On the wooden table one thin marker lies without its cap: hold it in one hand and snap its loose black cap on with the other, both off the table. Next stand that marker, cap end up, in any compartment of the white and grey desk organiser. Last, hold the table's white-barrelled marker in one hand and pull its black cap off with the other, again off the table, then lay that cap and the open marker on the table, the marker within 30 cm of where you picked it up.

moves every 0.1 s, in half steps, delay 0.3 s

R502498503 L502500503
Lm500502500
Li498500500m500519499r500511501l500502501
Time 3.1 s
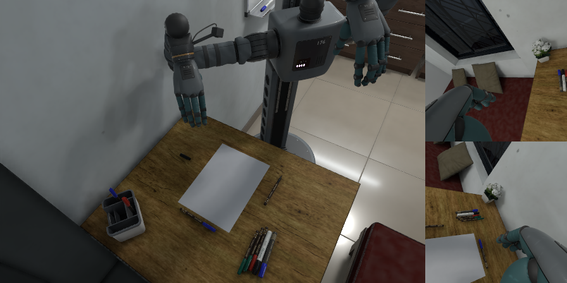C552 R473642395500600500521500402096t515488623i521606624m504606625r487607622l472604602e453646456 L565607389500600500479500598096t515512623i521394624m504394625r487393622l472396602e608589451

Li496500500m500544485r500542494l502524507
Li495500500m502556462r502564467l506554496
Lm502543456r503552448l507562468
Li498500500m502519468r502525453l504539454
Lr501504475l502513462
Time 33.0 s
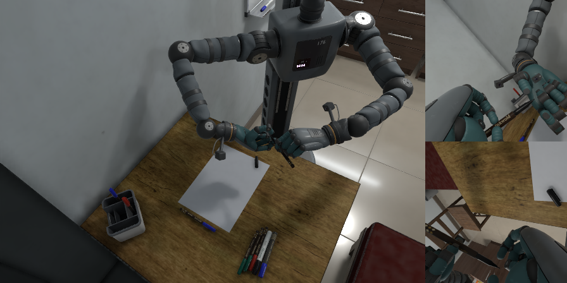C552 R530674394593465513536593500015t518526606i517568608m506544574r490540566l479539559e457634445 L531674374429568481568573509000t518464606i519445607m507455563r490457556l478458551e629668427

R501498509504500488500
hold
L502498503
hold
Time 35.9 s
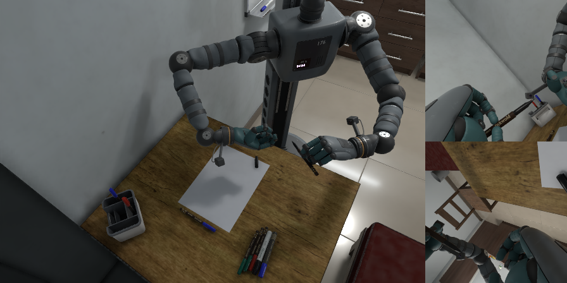C552 R530674396588453511547588504009t517530606i517565608m507544575r490540566l478539559e457641446 L545671366421558480558581506000t518464606i519445607m507455563r490457556l478458551e630674430

R502502511514498503500e498508504
R502502511517500503500e498510504
R502504513521500506500e499506503
R502506513524498508500e496508505 L502500503
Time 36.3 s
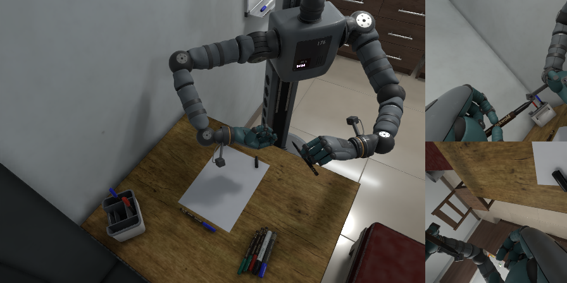C552 R530675397588454509545589512009t517530606i517565608m507544575r490540566l478539559e456641446 L545671366421558481558581506000t518464606i519445607m507455563r490457556l478458551e630674430

R503508515527498508500
R501510516528500510500e500510507
R502510518531500511500e497512507
R502512518535500513500e497514507
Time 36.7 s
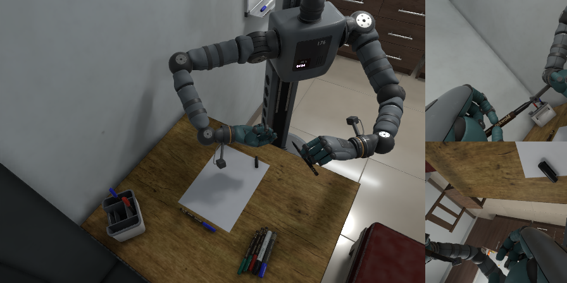C552 R531677398590457502541587526009t517530606i517565608m507544575r490540566l478539559e456644448 L545671366421558480558581506000t518464606i519445607m507455563r490457556l478458551e630674430

R501514519536500514500e497514507
R501516519537500516500e497514509
R501520519538502518500e498518508
R501522519539504519500
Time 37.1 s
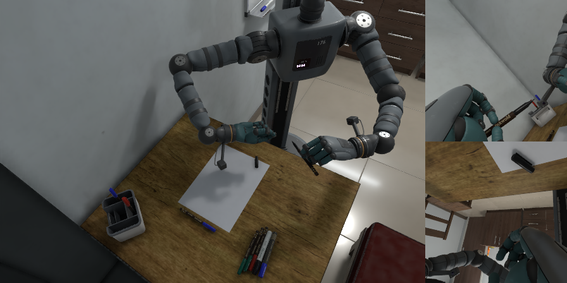C552 R531681400594467491533580550010t517530606i517565608m507544575r490540566l478539559e455647450 L545671366421558480558581506000t518464606i519445607m507455563r490457556l478458551e630674430

R499522520542506523500
R499524520543506524500e498524516
R498526518541508525500e499520510
R497526517542512527500e502520506
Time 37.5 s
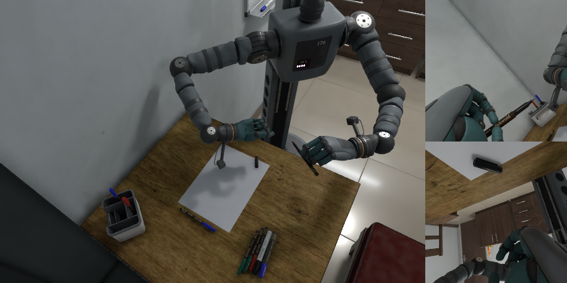C552 R531687403597486481523566572010t517530606i517565608m507544575r490540566l478539559e455652452 L545671366421558480558581506000t518464606i519445607m507455563r490457556l478458551e630674430

R494528516543514529500e501522509
R493528514544516530500e503526508
R492528513543518532500e503526508
R491528511540522531500e504526507
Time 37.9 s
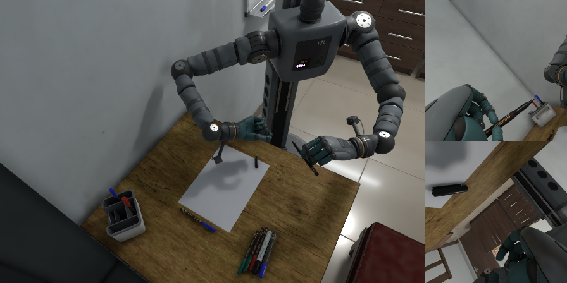C552 R530694405595514473519544588010t517530606i517565608m507544575r490540566l478539559e455657454 L545671366421558480558581506000t518464606i519445607m507455563r490457556l478458551e630674430

R491528508540524531500e505524504
R491526508540526531500e507526503
R490524507540528531500e507526503
R489522505537532530500e508528504
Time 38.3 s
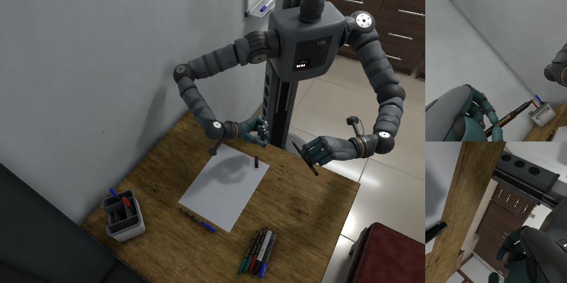C552 R528701407586541468525522594010t517530606i517565608m507544575r490540566l478539559e456663456 L545671366421558481558581506000t518464606i519445607m507455563r490457556l478458551e630674430

R488520503534534530500e509528503
R489518502533536528500e510526501
R491516501532538527500e512526499
R490514499531538525500e512526499
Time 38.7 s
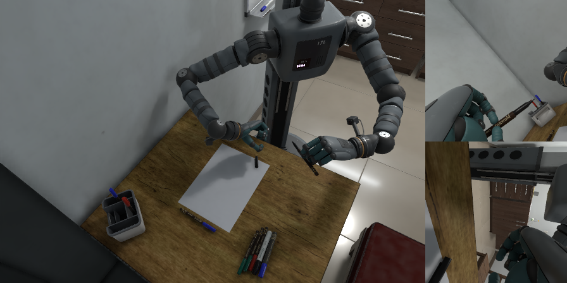C552 R525708407565568467543503590010t517530606i517565608m507544575r490540566l478539559e457669457 L545671366421558480558581506000t518464606i519445607m507455563r490457556l478458551e630674430

R490512499530540523500e511524498
R493508497529540522500e511524498
R494506499525540519500e512522497
R496506498524540518500e511520498
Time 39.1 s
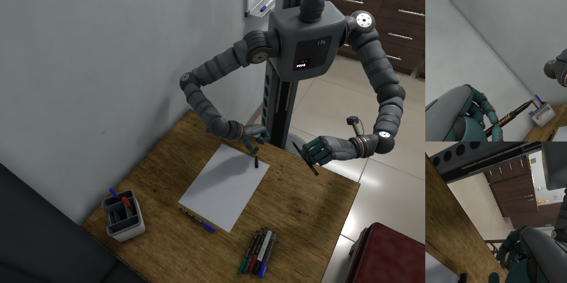C552 R521713407538588471570493571010t517530606i517565608m507544575r490540566l478539559e460675458 L545671366421558480558581506000t518464606i519445607m507455563r490457556l478458551e630674430

R496504498523538516500e512520497
R498502497519538514500e512518497
R499502496518536512500e511516498
R499502496517534511500e511516495
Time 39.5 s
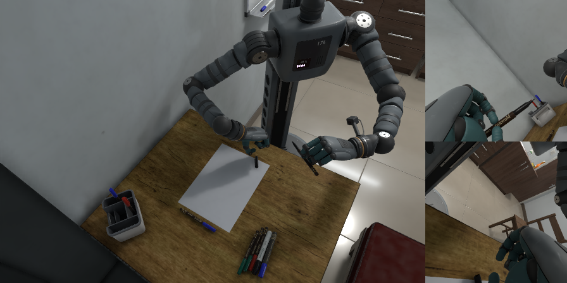C552 R519714406518597481589493546010t517530606i517565608m507544575r490540566l478539559e462679458 L545671366421558480558581506000t518464606i519445607m507455563r490457556l478458551e630674430

R499500496514532507500e509514496
R502498496512530507500e509514496
R502498496512526507500 L502498503498502501500
R501498497511524505500e507510496
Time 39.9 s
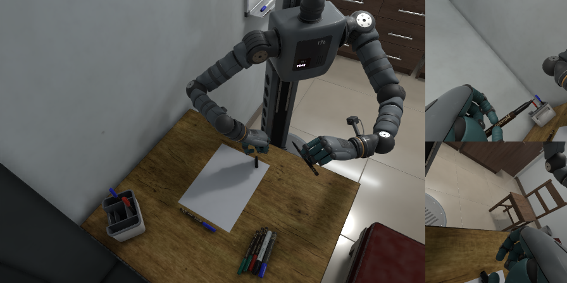C552 R518715405506599490598496520010t517530606i517565608m507544575r490540566l478539559e464683458 L545671366421558480558581506000t518464606i519445607m507455563r490457556l478458551e630674430

R501498497507520503500
R502498499504516502500
R502498499504512502500e507506496
R500500500504508502500
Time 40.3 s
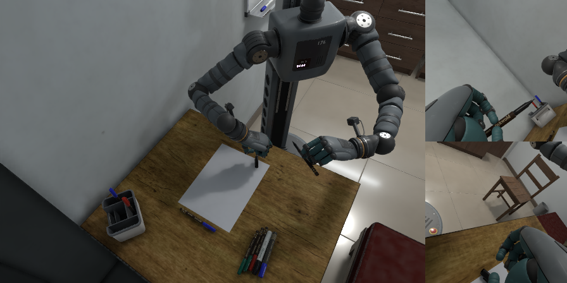C552 R518715404501600497600499501010t517530606i517565608m507544575r490540566l478539559e466685457 L545671366420558481558582505000t518464606i519445607m507455563r490457556l478458551e630675430

R501500502503506501500
hold
hold
hold
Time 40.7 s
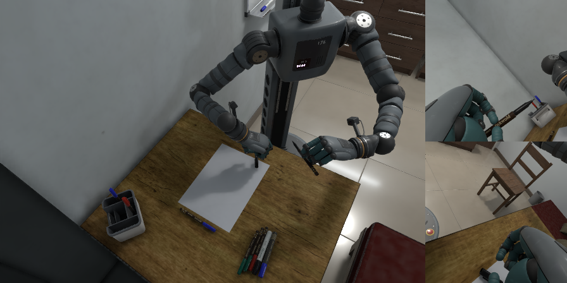C552 R518715403500600500600500494010t517530606i517565608m507544575r490540566l478539559e466685457 L545671366420558481558582505000t518464606i519445607m507455563r490457556l478458551e630674430

hold
hold
R501500502
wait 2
R501508502
R503518501
R501526502
R501528502500502500500
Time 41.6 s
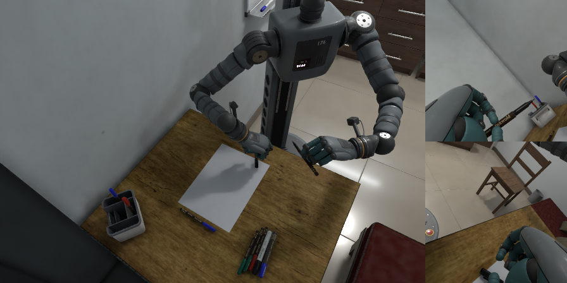C552 R518715403500600500600500494010t517530606i517565608m507544575r490540566l478539559e466686457 L545671366420558481558582505000t518464606i519445607m507455563r490457556l478458551e630674430

R501526502
R502524503
R502518503
R501512502
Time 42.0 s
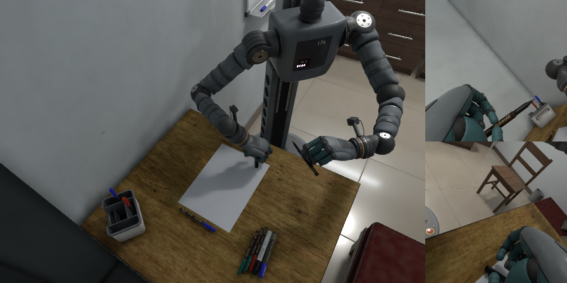C552 R518722403500600500600500493010t517530606i517565608m507544575r490540566l478539559e468688459 L545671366420558481558581505000t518464606i519445607m507455563r490457556l478458551e630674430

R501506502
hold
hold
Rt500503500i500497500
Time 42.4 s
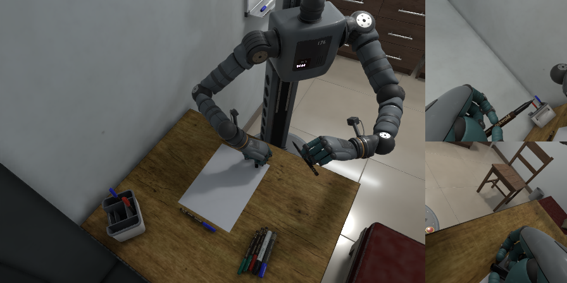C552 R518725403500600500600500493010t517530606i517565608m507544575r490540566l478539559e468688460 L545671366420558481558582505000t518464606i519445607m507455563r490457556l478458551e630674430

Rt500505500i501495500
Ri501494500
Ri501494500
Ri500494500
Rt500499500i500499499
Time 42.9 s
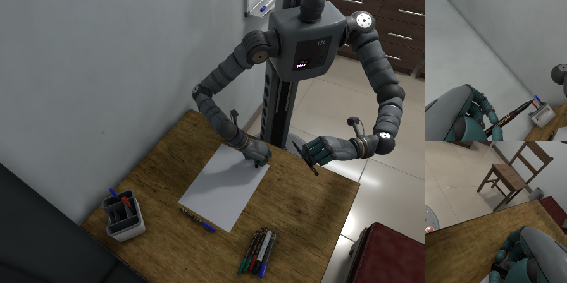C552 R518725403500600500600500493003t517533606i518561608m507544575r490540566l478539559e468688460 L545671366420558481558582505000t518464606i519445607m507455563r490457556l478458551e630674430

Rt501501498i501497498m500500499
Rt501505496i501495496m500500497r500500497l501500497
Rt501508496i501492496
Ri501493496m500500497r500500497
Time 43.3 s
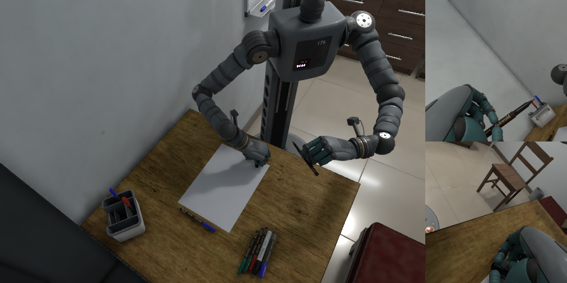C552 R518725403500600500600500493002t517533606i519557608m507544575r490540566l478539559e468688460 L545671366420558481558582505000t518464606i519445607m507455563r490457556l478458551e630674430

Rt501509496i502492497m500500497r500500497l501500498
Rt501509496m500500497r500500497l501500498
Ri501492497m500500497l500500498
Rm500500497r500500497l500500498
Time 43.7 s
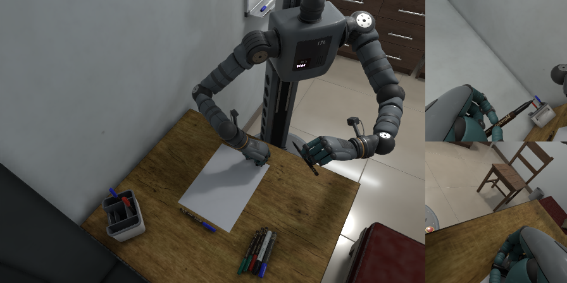C552 R518725403500600500600500493000t518535605i519555607m507544571r490540562l479539556e468688460 L545671366420558481558582505000t518464606i519445607m507455563r490457556l478458551e630674430

hold
Rm500500497r500501497l500501498
R501492502
R501484502m500500497
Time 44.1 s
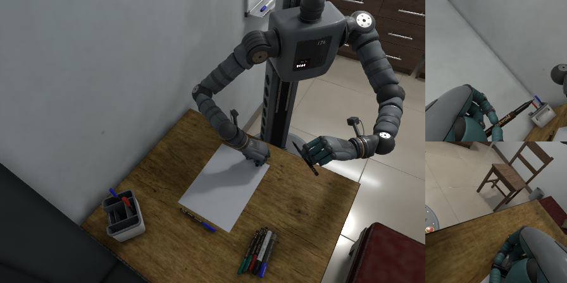C552 R518725403500600500600500493000t518535606i519555608m507544567r491540559l479539553e468688460 L545671366420558481558582505000t518464606i519445607m507455563r490457556l478458551e630674430

R501476502t501509495r499501499l500501499
R499472503
R499474503m500501499r499501499l500501499 Lt500489494
R502478503
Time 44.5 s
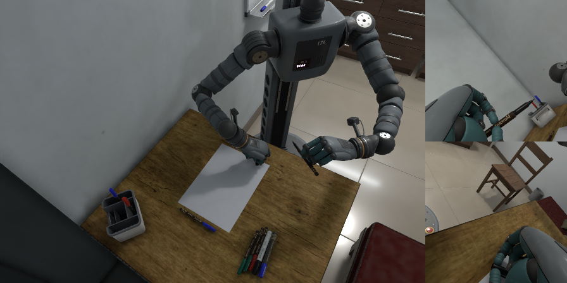C552 R518721403500600500600500493000t518535606i519555608m507544564r490541557l478541552e468688459 L545671366420558481558582505000t518464606i519445607m507455563r490457556l478458551e630674430

hold
R501496502r500502499
hold
hold
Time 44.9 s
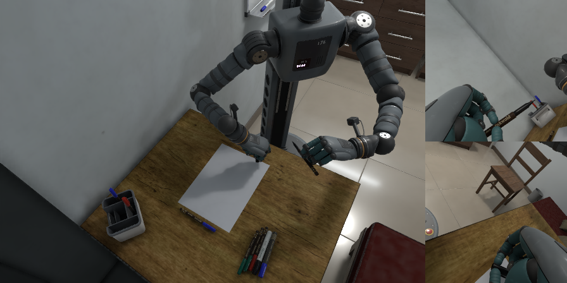C552 R518718403500600500600500493000t518535606i519555608m507545563r490542556l478542551e467686458 L545671366420558481558582505000t518464606i519445607m507455563r490457556l478458551e630674430

hold
Re488480496
Re469454494
Re466442492
Re469438489
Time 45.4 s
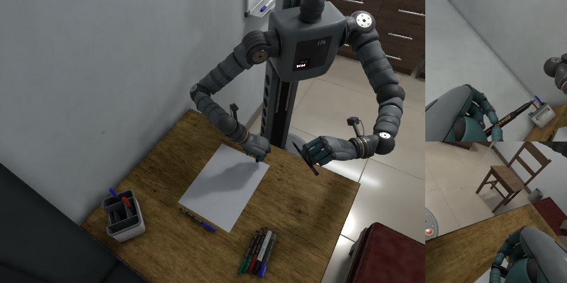C552 R518718403500600500600500493000t518535606i519555608m507545563r490543556l478542551e465684458 L545671366420558481558582505000t518464606i519445607m507455563r490457556l478458551e630674430

Re472434487
Re477432484
Re483438485
Re489442483
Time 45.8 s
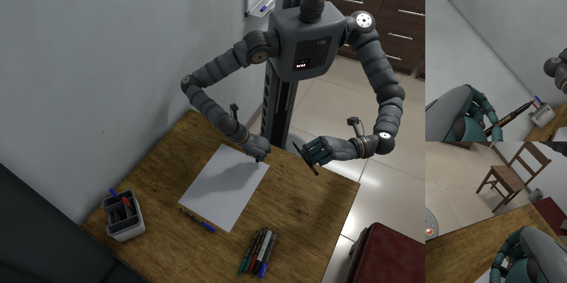C552 R518718403500600500600500493000t518535606i519555608m507545563r490543556l478542551e458670456 L545671366420558481558582505000t518464606i519445607m507455563r490457556l478458551e630674430

Re494444480
Re496450483
R499492503497500499500 L501498504501498502500
R501482504496500498500e500442486 L499498506503494501500
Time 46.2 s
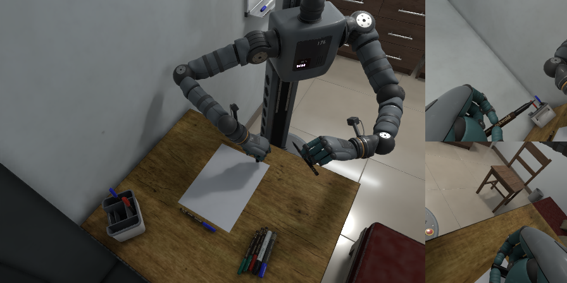C552 R518718403500600501600500493000t518535606i519555608m507545563r490543556l478542551e455656452 L545671366420558481558582505000t518464606i519445607m507455563r490457556l478458551e630674430

R503476505494502494500e506420487 L500498507504490502500
R501470502490504492500e508412494 L501498509505488504500
R499466498483508489500 L502498511505486504500
R501466497478512486500 L501496512505484504500
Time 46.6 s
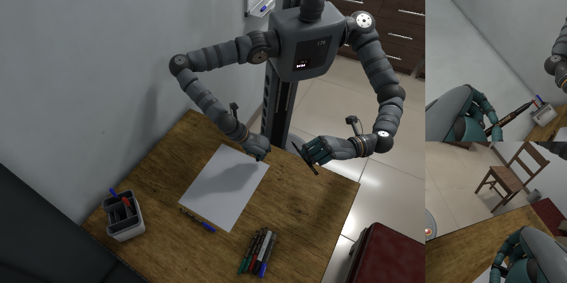C552 R519715402502600498600498492000t518535606i519555608m507545563r490543556l478542551e455641449 L545671366421557479557582509000t518464606i519445607m507455563r490457556l478458551e631676431

R501466497476512482500 L499496513506484506500
R498466497473512482500 L499498510506484506500
R499468496473514482500 L499498510508484504500
R502468496473514482500 L501498512506484506500
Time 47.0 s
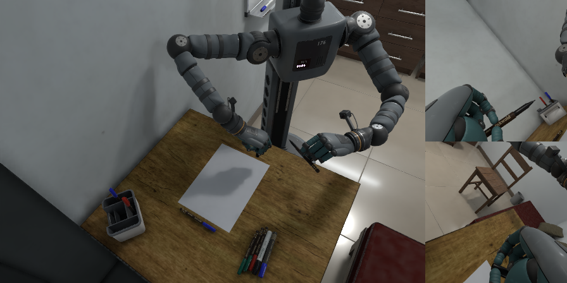C552 R519707401511598482598486486000t518535606i519555608m507545563r490543556l478542551e456629455 L545671368422556472552583519000t518464606i519445607m507455563r490457556l478458551e636677434

R501468494473512482500 L501496512505484504500
R501468494473512482500 L498496511505486504500
R497498507500500500500 L496496505497506499500
R499498503
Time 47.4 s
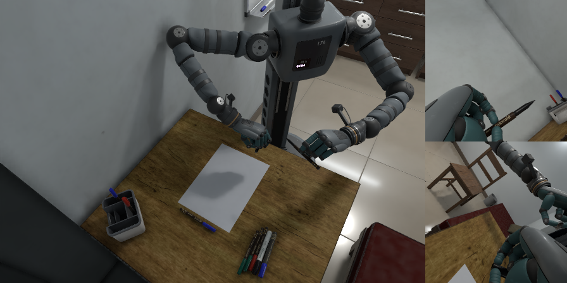C552 R519701398520592465594472481000t518535606i519555608m507545563r490543556l478542551e455629464 L545671369424555465546584530000t518464606i519445607m507455563r490457556l478458551e642675436

hold
hold
hold
L506500506502492503500t500487493i503514489
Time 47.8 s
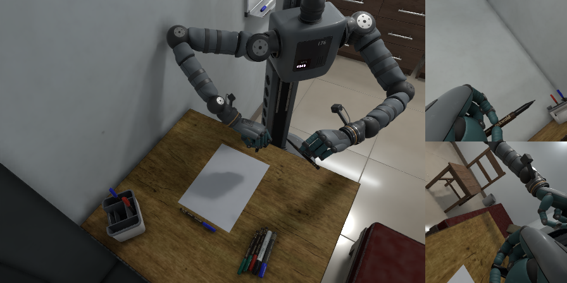C552 R519701399520592465594472480000t518535606i519555608m507545563r490543556l478542551e455629464 L545671369423554467547584528000t518464606i519445607m507455563r490457556l478458551e640677435

L513502508506484506500t501484491i504517487
L516502509509480506500t501483491
L517502511511476509500i504518487
L519502511512474511500
L522502512512472511500
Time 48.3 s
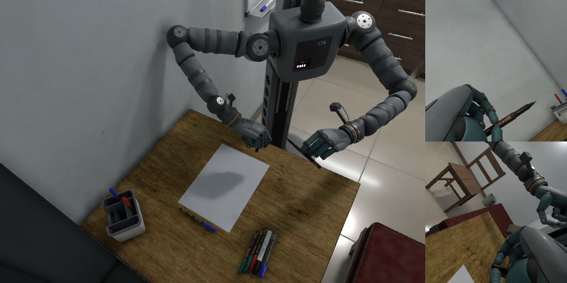C552 R519701399520592465594472480000t518535606i519555608m507545563r490543556l478542551e455629464 L547671370425553461541584536000t517464606i519445607m507455563r490457556l478458551e645673436

L524504511512470511500
L523506509511468509500
L523504509511470509500
L523504509514470510500
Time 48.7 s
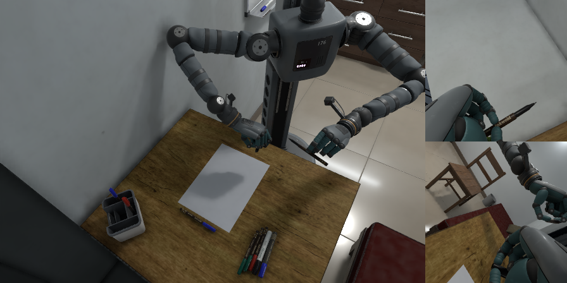C552 R519701399520592465594472481000t518535606i519555608m507545563r490543556l478542551e455629464 L552672372430551451524583551000t517464607i519445608m507455563r490457556l478458551e651662436

L521506510514470510500
L519504511512470511500e489508495
L520502508511472509500e488506493
L519504507510474508500e488508493
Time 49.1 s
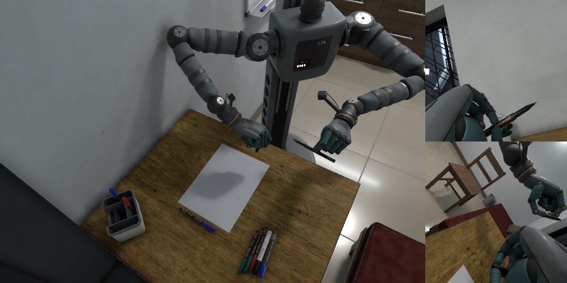C552 R519701399520592465594472481000t518535606i519555608m507545563r490543556l478542551e455629464 L557673373439552440505578562000t517464607i519445608m507455563r490457556l478458551e651662436

L516502506510478508500
L512502507507482507500
L508502504
L502498503500496500500
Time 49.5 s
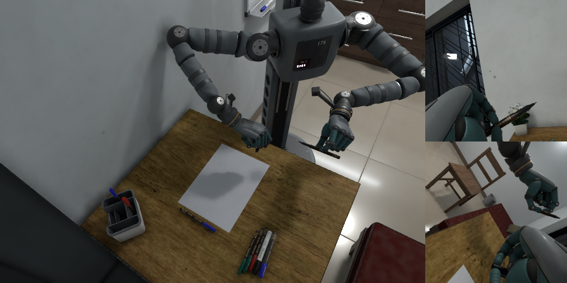C552 R519701399520592465594472481000t518535606i519555608m507545563r490543556l478542551e455629464 L561674374448553433487572568000t517464607i519445608m507455563r490457556l478458551e649664435

L502498503500498500500
hold
R501498502 L501498502
R507496496
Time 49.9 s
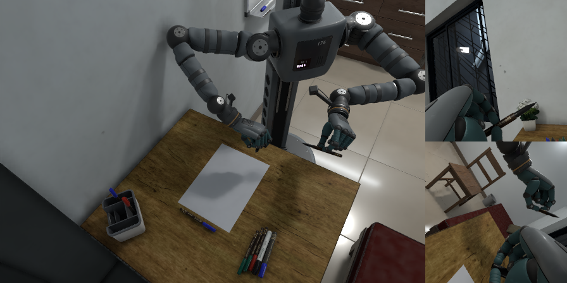C552 R519701399520592465594472481000t518535606i519555608m507545563r490543556l478542551e455629464 L562675374450553432482571568000t517464607i519445608m507455563r490457556l478458551e648665435

R516492487
R524488479
R528486474
R528484474
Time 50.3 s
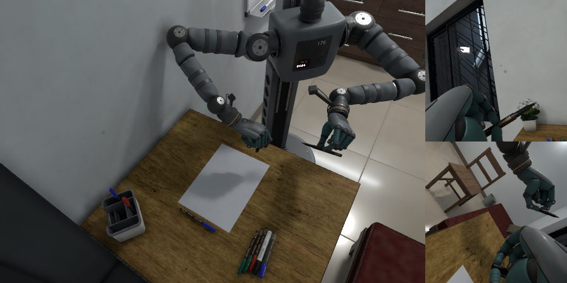C552 R520701398520592465594472481000t518535606i519555608m507545563r490543556l478542551e455629462 L562675374450553432482571568000t517464607i519445608m507455563r490457556l478458551e648665435

R527486475
R523488477
R519488482
R512492492
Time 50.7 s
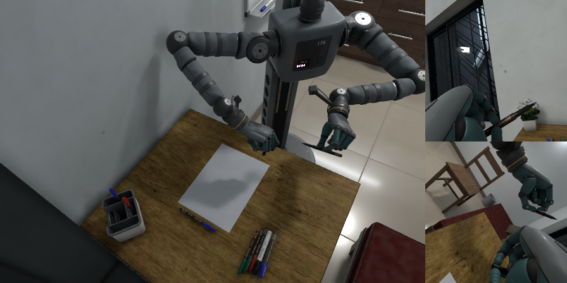C552 R526698391520592465594473481000t518535606i519555608m507545563r490543556l478542551e456630455 L562675374450553432482571568000t517464607i519445608m507455563r490457556l478458551e648665435

hold
hold
hold
R498502479491504494500
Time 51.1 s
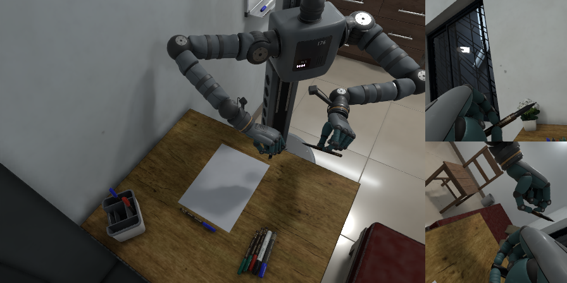C552 R529696388520592465594472480000t518535606i519555608m507545563r490543556l478542551e456630451 L562675374450553432482571568000t517464607i519445608m507455563r490457556l478458551e648665435

R498506453483508489500
R496510436478510486500
R495510424474510483500
R496510418472512483500
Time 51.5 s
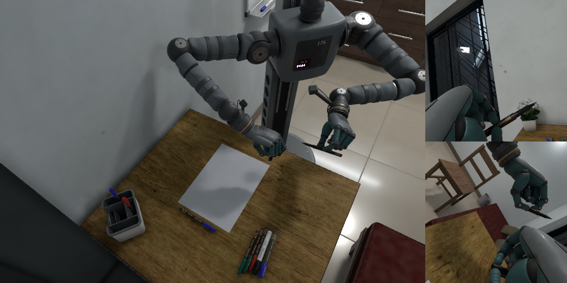C552 R529697383522588459592467480000t518535606i519555608m507545563r490543556l478542551e455636451 L562675374450553432482571568000t517464607i519445608m507455563r490457556l478458551e648665435

R496512418472514483500
R498504429472516483500t500509496i502491495
R501496447473518484500
R503484469474522491500
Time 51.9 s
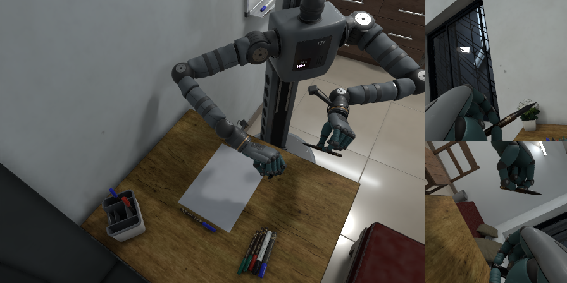C552 R528699361529573438584449480000t518535606i519555608m507545563r490543556l478542551e457662449 L562675374450553432482571568000t517464607i519445608m507455563r490457556l478458551e648665435

R504474488474526493500
R507466503476528492500
R507464510477530494500
R506462513478528496500e494488499
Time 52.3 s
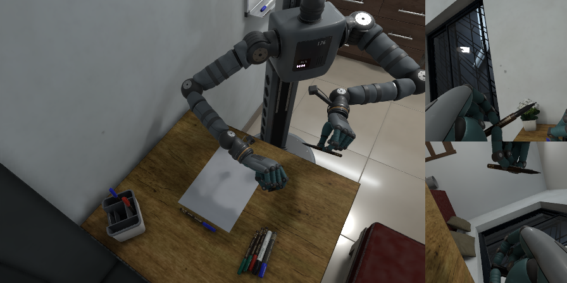C552 R528696354523559423577440478000t517535606i520555608m507545563r490543556l478542551e461674451 L562675374450553432482571568000t517464607i519445608m507455563r490457556l478458551e648665435

R507462514477526494500e502502499
R506462520476520489500
R505460526474514486500
R505460533473506484500
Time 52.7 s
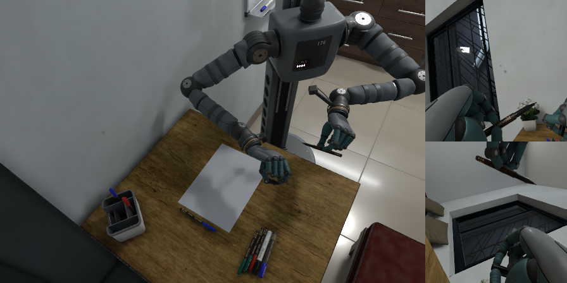C552 R528687356508543410568432473000t517535606i520555608m507545563r490543556l478542551e460673452 L562675374450553432482571568000t517464607i519445608m507455563r490457556l478458551e648665435

R506460537470498484500
R505462540469494482500e516536535
R507462539469494482500e507514517
R508460540468494481500
